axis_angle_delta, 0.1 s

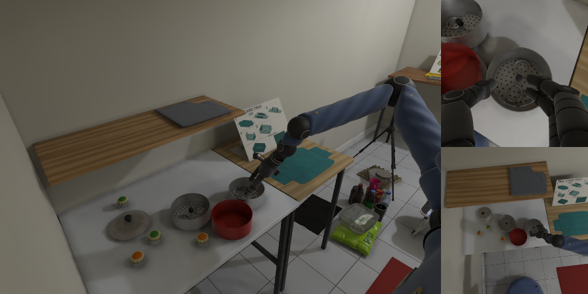R 769 -255 110, 51 14 -85, 31 -95 2, 58, tips 0 -48 177, 15 32 178, -15 33 178. Base. Camera 198 529 851, 61 -62 -49, -73 -68 -3

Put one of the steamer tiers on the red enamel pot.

position: 0.2 -1.3 -0.3; rotation: -0.24 0.74 0.63 2.4; gripper: 4.1; thumb: 0.0 1.2 0.0; index: 0.0 -0.5 0.0; middle: 0.0 -0.6 0.0
base: 0.0 0.0 0.0
